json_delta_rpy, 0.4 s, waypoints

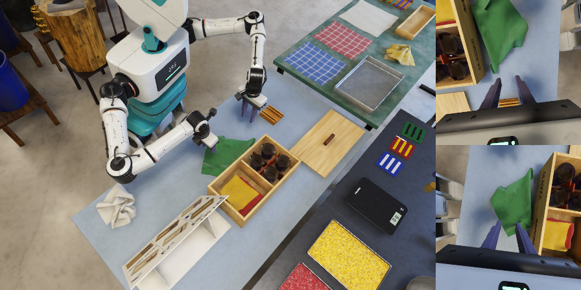R 403 -113 144, 5 25 -97, 98 -21 0, 40. L 465 132 143, 0 0 -100, -98 21 0, 40. Base. Camera 757 -686 1211, -26 48 -84, 85 53 4

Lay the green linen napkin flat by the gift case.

{"right": {"position": {"x": 0.2, "y": -17.9, "z": -15.9}, "rotation": {"roll": -3.7, "pitch": 1.9, "yaw": -26.3}, "grip": 0.26}, "left": {"position": {"x": -8.7, "y": 21.2, "z": 0.0}, "rotation": {"roll": -13.0, "pitch": 2.7, "yaw": -0.3}, "grip": 0.39}}
